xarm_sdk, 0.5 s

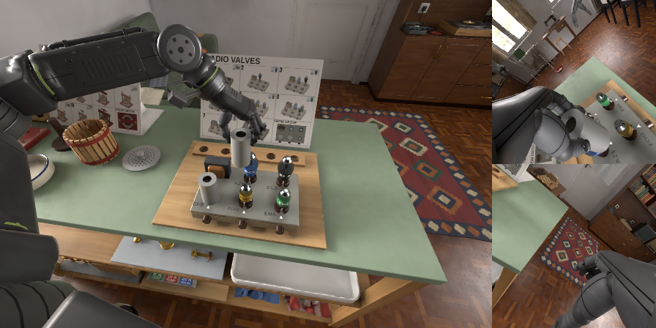R 347 -449 185, 0 0 -100, 100 0 0, 81, tips 13 -10 103, 18 89 104, 3 90 105, -11 90 102, -24 88 86. L 467 157 238, 1 1 -100, -27 96 0, 36, tips 13 -17 104, 17 -67 105, 2 -66 106, -10 -59 102, -24 -60 92. Base. Head 19 46. Camera 128 26 536, 66 23 -72, 33 -95 0
right.set_servo_cartesian([347.4, -448.9, 184.6, -179.8, -0.1, 90.0])
right.set_gripper_position(850)
right.move_thumb(12.5, -10.3, 103.3)
right.move_index(17.8, 89.0, 104.3)
right.move_middle(3.3, 89.6, 105.3)
right.move_ring(-10.6, 89.9, 102.2)
right.move_little(-23.7, 87.8, 85.8)
left.set_servo_cartesian([466.6, 156.6, 238.1, 179.8, 0.6, -164.6])
left.set_gripper_position(384)
left.move_thumb(12.7, -17.1, 104.2)
left.move_index(17.3, -66.5, 105.5)
left.move_middle(2.0, -65.7, 105.6)
left.move_ring(-10.5, -58.5, 101.7)
left.move_little(-23.6, -60.4, 91.8)
base.move(0.0, 0.0, 0.0)
head.move(19.0, 46.0)

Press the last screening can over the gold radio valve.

right.set_servo_cartesian([347.4, -449.1, 184.3, -179.9, 0.0, 90.0])
left.set_servo_cartesian([431.1, 131.4, 208.3, 180.1, 0.0, -164.8])
left.set_gripper_position(229)
left.move_thumb(16.6, -55.3, 86.8)
left.move_index(16.9, -39.9, 98.0)
left.move_middle(3.8, -49.1, 100.6)
left.move_ring(-10.4, -58.4, 101.7)
left.move_little(-23.5, -60.3, 91.8)
